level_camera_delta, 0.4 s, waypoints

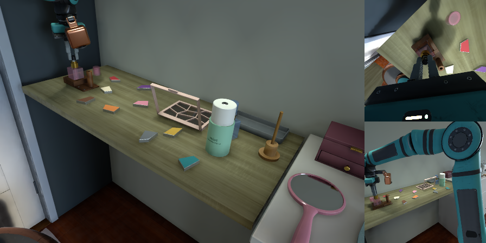R -406 300 967, 0 100 0, 87 0 50, 14. Camera 409, 3 50 86, 100 -7 0

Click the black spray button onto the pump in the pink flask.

R500487500500500500486
